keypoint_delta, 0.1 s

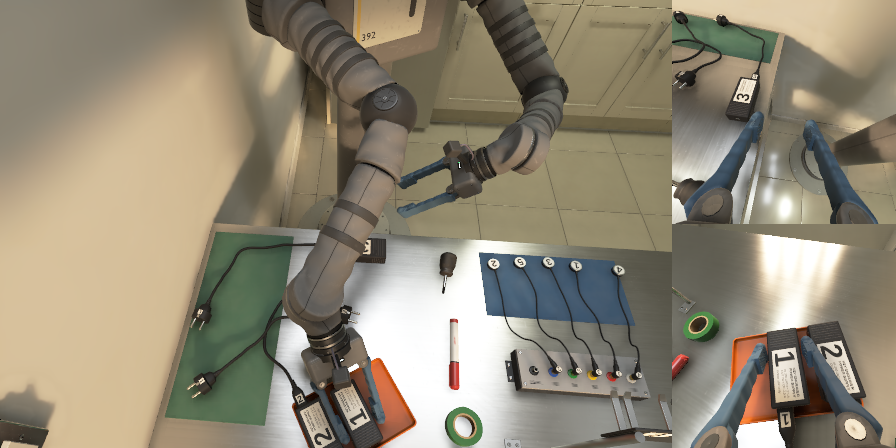R 38 780 95, 31 71 -63, -89 -1 -45, 53. L 151 722 539, -77 64 4, 5 0 100, 64. Camera 814, 0 84 54, 100 0 0

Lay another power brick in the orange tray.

R500501500509500505490500496
